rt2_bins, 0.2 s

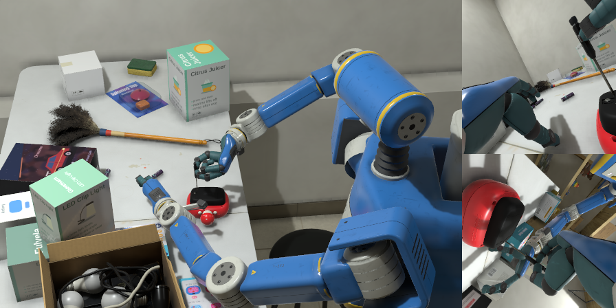R 527 -307 138, 94 29 -20, -30 95 -3, 0, tips 17 37 107, 20 54 109, 7 45 63. L 635 -289 50, 21 -62 -76, -65 49 -58, 85, tips 15 3 124, 21 -97 125, 4 -97 125. Base. Camera 262 1216 1363, 8 -79 -60, -99 -11 0

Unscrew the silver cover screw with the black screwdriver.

0 128 128 129 128 127 156 255 128 128 128 128 128 128 128 128 128 128 128 128 128 128 128 30 128 128 128 128 128 128 128 128 128 128 128 128
